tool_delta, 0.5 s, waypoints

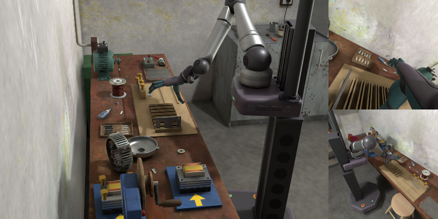R 20 857 1755, -24 97 1, -96 -24 15, 96, tips 15 -36 107, 21 129 107, 4 130 108, -12 131 104, -30 123 86. Base. Camera 994, 1 46 89, 100 -2 0

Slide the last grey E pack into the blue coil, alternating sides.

R366551503482496581500t500500500i500500501m500500500r500499500l500502498 B500500500
